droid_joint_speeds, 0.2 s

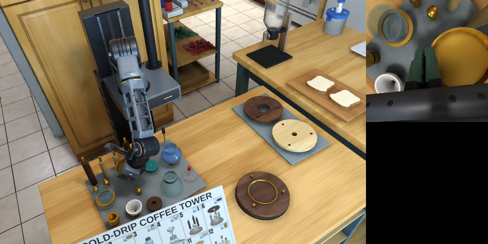R joints 16 50 84 -38 64 -50, 509 -239 968, -32 -48 -82, -84 55 0, 3. Torso joints 592. Base. Camera 1207 -319 1837, -65 32 -69, 50 86 -7

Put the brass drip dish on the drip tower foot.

[-0.06, -0.05, -0.27, 0.32, 0.49, 0.16, 1.00, 0.000, 0.000, 0.000, 0.00]
